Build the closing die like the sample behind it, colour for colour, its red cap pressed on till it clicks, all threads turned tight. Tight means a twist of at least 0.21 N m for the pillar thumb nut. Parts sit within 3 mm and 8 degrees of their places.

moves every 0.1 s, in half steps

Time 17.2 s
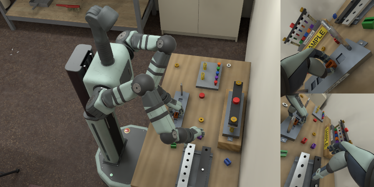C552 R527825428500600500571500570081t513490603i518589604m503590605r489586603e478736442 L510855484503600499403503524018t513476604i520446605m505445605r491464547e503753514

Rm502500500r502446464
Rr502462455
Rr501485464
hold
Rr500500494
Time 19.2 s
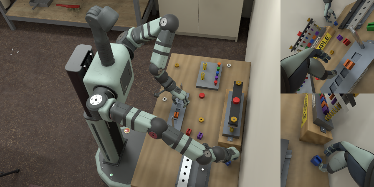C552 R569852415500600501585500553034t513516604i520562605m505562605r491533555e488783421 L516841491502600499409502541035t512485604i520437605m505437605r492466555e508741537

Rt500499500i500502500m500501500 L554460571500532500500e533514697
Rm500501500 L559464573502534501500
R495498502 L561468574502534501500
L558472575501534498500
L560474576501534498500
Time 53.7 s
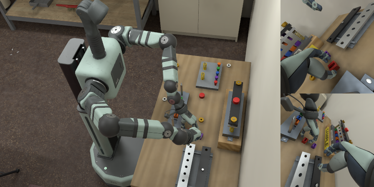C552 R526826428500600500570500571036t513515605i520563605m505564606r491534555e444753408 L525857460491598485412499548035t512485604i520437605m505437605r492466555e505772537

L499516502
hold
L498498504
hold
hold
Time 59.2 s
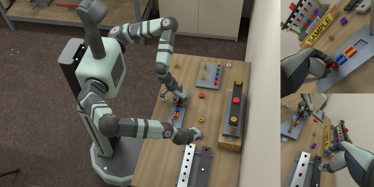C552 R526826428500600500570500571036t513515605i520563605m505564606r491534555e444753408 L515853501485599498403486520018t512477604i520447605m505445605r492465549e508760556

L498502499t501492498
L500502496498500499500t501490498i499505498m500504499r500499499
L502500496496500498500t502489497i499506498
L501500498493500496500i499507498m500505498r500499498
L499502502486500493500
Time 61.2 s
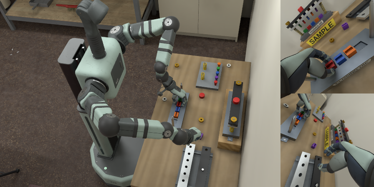C552 R526826428500600500570500571036t513515605i520563605m505564606r491534555e444753408 L515855501493598483402497522021t512479604i520446605m505444605r491464547e510764561

Lt500503500i500497500m500497500
Lt501507500i500492500m500493500r500501502
Lt501506500i500492500m500493500r500501504
Lr500501504
Lr500501505
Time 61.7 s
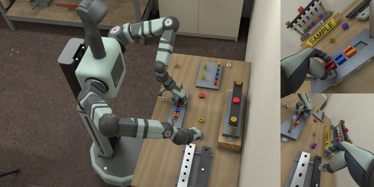C552 R526826428500600500570500571036t513515605i520563605m505564606r491534555e444753408 L515855501493598483402497522035t512485604i520437605m505437605r492465551e510764561

Lr500501504
L498496504r500501504
L499478502
L502460496501502498500
L514458469504508497500
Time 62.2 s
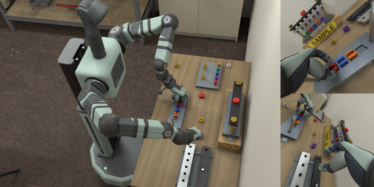C552 R526826428500600500570500571036t513515605i520563605m505564606r491534555e444753408 L516850500494598484403498523036t512485604i520437605m505437605r492466555e509760562

L529466440506514497500
L538480423509518496500e496508460
L541492416509516496500e495518448
L543504417506514497500e491520439
L542506418506516497500e487520435
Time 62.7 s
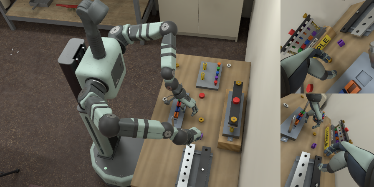C552 R526826428500600500570500571036t513515605i520563605m505564606r491534555e444753408 L527847478495600492407498537036t512485604i520437605m505437605r492466555e507761549

L541510417505516494500e484530431
L541512417505514494500
L540512422505514494500
L538510427505516494500
L528508447505514496500
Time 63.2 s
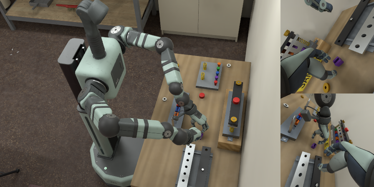C552 R526826428500600500570500571036t513515605i520563605m505564606r491534555e444753408 L537851458498600499413499549036t512485604i520437605m505437605r492466555e500770530

L517504468503510495500
L508500488
hold
hold
hold
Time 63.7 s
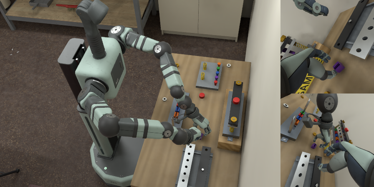C552 R526826428500600500570500571036t513515605i520563605m505564606r491534555e444753408 L540851453500600500415500553036t512485604i520437605m505437605r492466555e497773525

hold
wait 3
L497498505
hold
hold
hold
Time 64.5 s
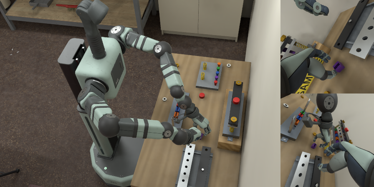C552 R526826428500600500570500571036t513515605i520563605m505564606r491534555e444753408 L540851454500600500415500553036t512485604i520437605m505437605r492466555e497773526

L493518501500498500500
L488536501500496500500
L490538502
L495530502
L498516504
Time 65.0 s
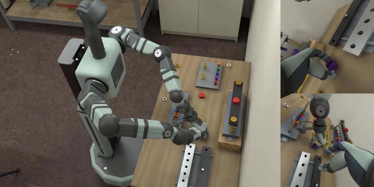C552 R526826428500600500570500571036t513515605i520563605m505564606r491534555e444753408 L539860453500600500414500551036t512485604i520437605m505437605r492466555e497778524

L498504504
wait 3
Lt500497500i500503500m500503500
Lt500493500i500506500m500505500
Lt500490500i500504500
Lt500496500i500504500m500505500
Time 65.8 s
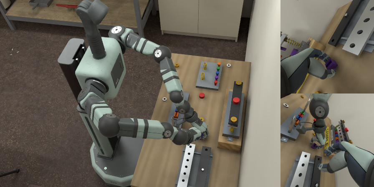C552 R526826428500600500570500571036t513515605i520563605m505564606r491534555e444753408 L539860453500600500414500551026t513480604i520441605m505441605r492466555e497778524

Lt500497500i500504500m500505500
Lt500498500i500504500
Lt501500500i500499500m500501500
Lt501494499i500502500m500502499r500500499
Lt501489497i499504499m500504498r500500497
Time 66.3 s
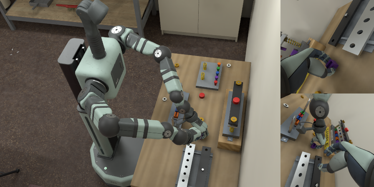C552 R526826428500600500570500571036t513515605i520563605m505564606r491534555e444753408 L539860453500600500414500551021t513478604i520443605m505445605r492466555e497778524

Lt501487496i499506498m500506497
L498486504m500506498
L497464505500498500500t500488497i499507498m500507498r500500498
L487440511500494500500r500500498
L471424521500492500500r500500498
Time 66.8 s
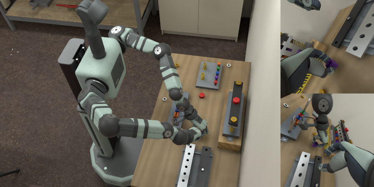C552 R526826428500600500570500571036t513515605i520563605m505564606r491534555e444753408 L538853454500600500413500550017t513475604i519445605m505446605r492466551e497773525

L458416533500490500500i500506499r500500498
L448420540500488500500e504440531
L440426546500488500500r500499498
L437432548501488503500
L431438550501488503500t501489497i499505499m499505498r500499498
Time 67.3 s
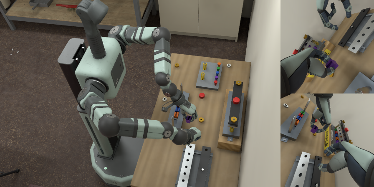C552 R526826428500600500570500571036t513515605i520563605m505564606r491534555e444753408 L524832464500600500409500540017t513475604i520445605m506446605r492465549e497755534

L426446552502486501500t501490497i499504499e479444518
L431480550502486501500r500499499e475456505
L445530541502486501500t501491498e484488487
L463570528502490501500e494520472
L481590515500494500500
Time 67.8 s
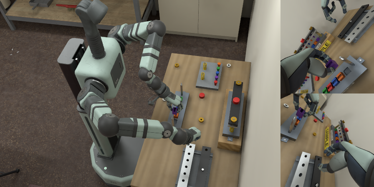C552 R526826428500600500570500571036t513515605i520563605m505564606r491534555e444753408 L508833475500600501404500529018t513476604i520445605m505446605r492464547e493748534

L492584507
L496560503499498502500
L496534503
L498512504m500504499
Lt500492498i500504499
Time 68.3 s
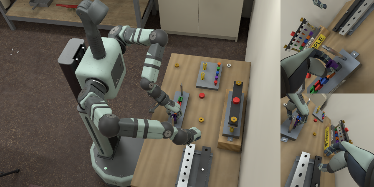C552 R526826428500600500570500571036t513515605i520563605m505564606r491534555e444753408 L507847476500600500404500527018t513476604i520445605m505446605r492464547e494756529

hold
hold
Li499503499
hold
Lt501493498m500504499
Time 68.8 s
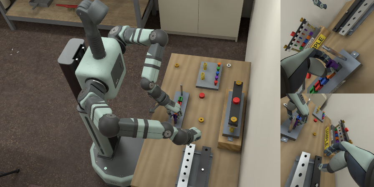C552 R526826428500600500570500571036t513515605i520563605m505564606r491534555e444753408 L507847476500600500404500527018t513476604i520444605m505445605r492464547e494756529

hold
L498500504499502502500t501492498i500504499m500504498
L501504503495504504500t501490498i500505499m500505498
L503506504492504507500t500490497
L504506505493506510500t500489497i499506499m500506498
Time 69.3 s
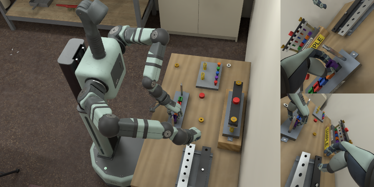C552 R526826428500600500570500571036t513515605i520563605m505564606r491534555e444753408 L508848476496600497405497530018t513476604i520445605m505446605r492464547e497756532

L504510505492506512500t500490497i499505499m500505498
L500518504490502515500
L498518504494500512500t501491498
L499514502497500505500t501492498i500504499m500504499
L499508502
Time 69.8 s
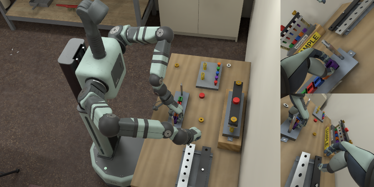C552 R526826428500600500570500571036t513515605i520563605m505564606r491534555e444753408 L508852476486599492406490532018t513476604i520445605m505446605r492464547e501760538

L498506504
Lt500493498
L502500505
L505500507i500503499
L506500505502500496500
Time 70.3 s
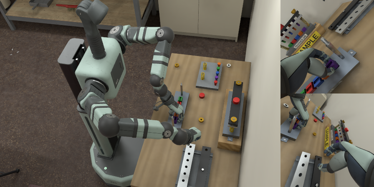C552 R526826428500600500570500571036t513515605i520563605m505564606r491534555e444753408 L509853476486599491406490532018t513476604i520445605m505446605r492464547e502761538

L501502503505500491500t501492498
L496504500509500482500t501491498i499503499
L494504499510500480500t500490497
L494506499508500484500i499503499
L494506499506500489500t500489497
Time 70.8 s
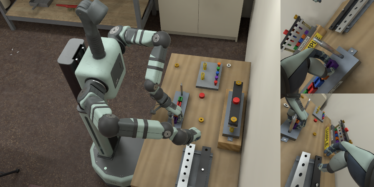C552 R526826428500600500570500571036t513515605i520563605m505564606r491534555e444753408 L508855476499600499405500532018t513476604i520445605m505446605r492464547e497761530

L495504502i500504499m500504498
L496502503t501489497m500505498
Li499505499
L497500501t501488497i499505499
hold
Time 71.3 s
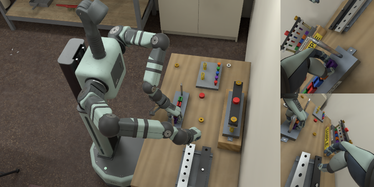C552 R526826428500600500570500571036t513515605i520563605m505564606r491534555e444753408 L508855476501600500405501532018t513476604i520445605m505446605r492464547e496761528

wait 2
Lt500492498i500504499m500504499
Lt500497500i500501500m500501500
Lt500501500i500499500m500499500
hold
Lt500501500i500499500m500499500
Li500499500m500499500
Lt500503500i500497500m500497500
Lt500507500i500493500m500493500r500501502
Lm500493500r500501504
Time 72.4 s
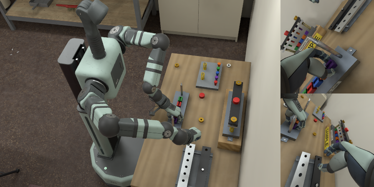C552 R526826428500600500570500571036t513515605i520563605m505564606r491534555e444753408 L508855476501600500405501532029t513481604i520439605m506440605r492465548e496761528

Lr500501504
Lr500501505
Lr500501504
L498496504r500501504
L498478504
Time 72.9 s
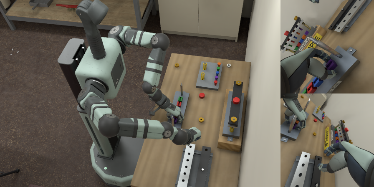C552 R526826428500600500570500571036t513515605i520563605m505564606r491534555e444753408 L508855476501600500405501532035t513485604i520436605m506437605r492466554e496761528

L505456507
L528448524500504500500
L553450541500506500500e530470572
L571460555500506500500
L576472562500506500500
